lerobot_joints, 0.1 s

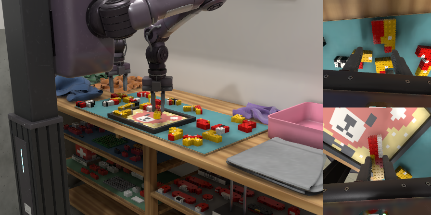R joints 105 23 -122 122 -60 -1 -37, 348 -75 82, 0 0 -100, 66 -75 0, 22. L joints 90 61 -108 93 -72 0 22, 477 350 64, 0 -1 -100, 99 -17 0, 58. Torso joints 722. Base. Camera -691 -1253 538, 64 72 -28, 74 -67 -2
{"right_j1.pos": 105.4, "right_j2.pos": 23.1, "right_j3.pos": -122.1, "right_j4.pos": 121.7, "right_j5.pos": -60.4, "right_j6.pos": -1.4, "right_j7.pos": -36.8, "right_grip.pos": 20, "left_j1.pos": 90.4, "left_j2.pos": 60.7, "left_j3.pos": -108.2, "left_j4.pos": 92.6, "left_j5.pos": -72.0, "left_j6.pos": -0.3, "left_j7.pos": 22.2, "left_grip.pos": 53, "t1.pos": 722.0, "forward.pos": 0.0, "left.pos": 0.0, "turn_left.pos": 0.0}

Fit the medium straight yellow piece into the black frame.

{"right_j1.pos": 107.2, "right_j2.pos": 17.3, "right_j3.pos": -122.8, "right_j4.pos": 121.4, "right_j5.pos": -58.0, "right_j6.pos": 0.3, "right_j7.pos": -52.5, "right_grip.pos": 0, "left_j1.pos": 90.2, "left_j2.pos": 59.9, "left_j3.pos": -108.9, "left_j4.pos": 86.9, "left_j5.pos": -71.0, "left_j6.pos": 1.1, "left_j7.pos": 25.3, "left_grip.pos": 53, "t1.pos": 720.4, "forward.pos": 0.0, "left.pos": 0.0, "turn_left.pos": 0.0}
